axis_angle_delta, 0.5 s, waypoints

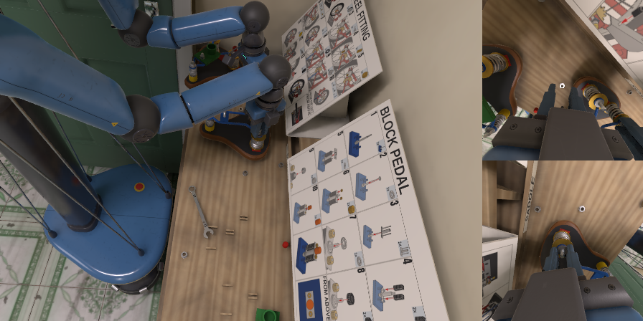R 545 21 120, 0 0 -100, -87 -50 0, 19. L 519 202 125, 10 0 -100, 50 -86 5, 29. Base. Camera 432 -544 865, 7 52 -85, 99 3 11

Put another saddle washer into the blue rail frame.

right position: 0.0 0.0 -0.1; rotation: 0.12 -0.97 -0.19 0.1; gripper: 3.4
left position: 0.0 0.0 0.0
base: 0.0 0.0 0.0
